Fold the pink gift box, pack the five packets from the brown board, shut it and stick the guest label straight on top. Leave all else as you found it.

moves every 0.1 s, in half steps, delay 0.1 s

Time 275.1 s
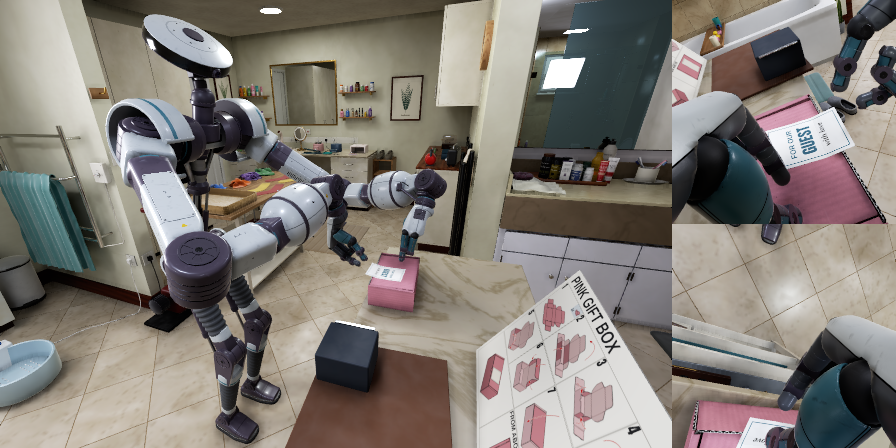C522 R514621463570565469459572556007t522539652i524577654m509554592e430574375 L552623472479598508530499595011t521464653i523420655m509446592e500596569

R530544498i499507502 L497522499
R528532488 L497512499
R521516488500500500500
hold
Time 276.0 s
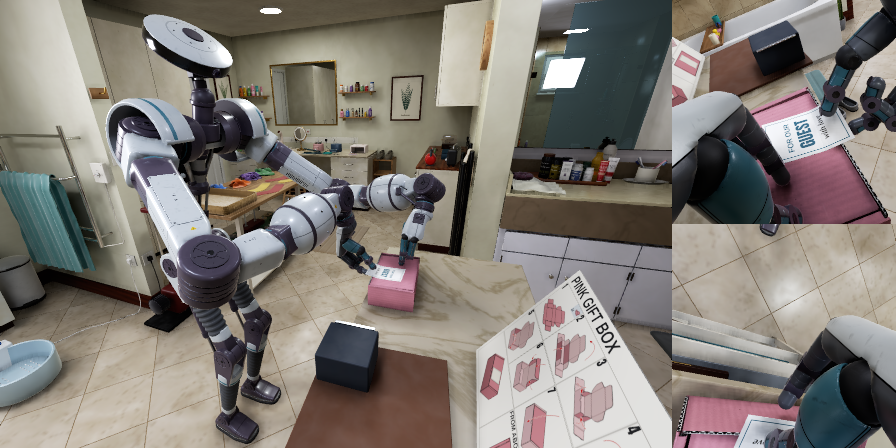C522 R520629463569565469459572557012t522535653i523581655m509554593e432578379 L552625472481598508530498595011t521465653i523420655m509446592e499597569

R505498497
hold
Lt501499500
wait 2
R515500494
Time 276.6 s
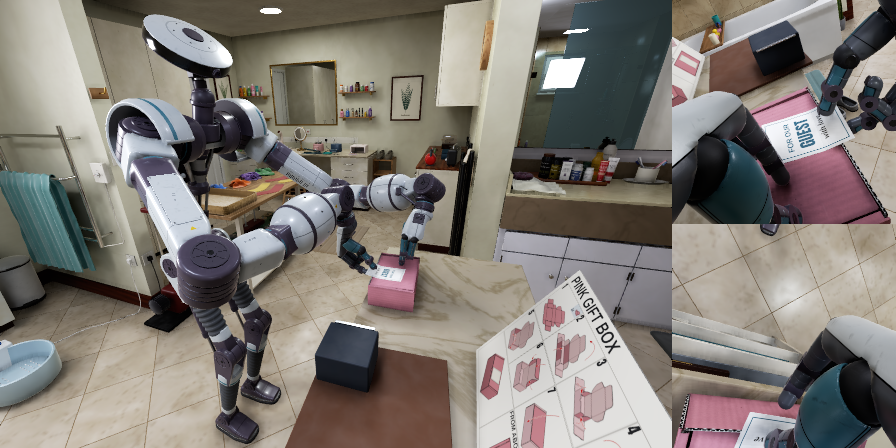C522 R521628462569565468459572557012t522535653i523581655m509554593e432578379 L552625472481598508530498595011t521465653i523420655m509446592e499597569

R525500490t500502500i500498500
R520496491t500503500 Lt502499500
R508492497t500510498i501490498m500500497
R502486499t499503500i500497500m500501500 Li499499501
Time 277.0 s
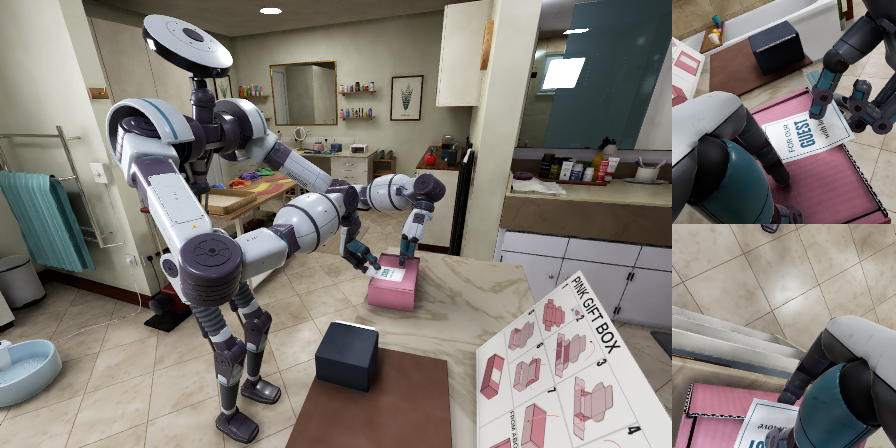C522 R524628461569565468459572557007t522539653i524577655m509554592e434577379 L552625472481598508530498595011t521465653i523420655m509446592e499597569

R500486500t499503500i500496500m500500501
R500490500t500501501i500498501
R498494501t500503500i500496500
R500494500t500504500i500495500
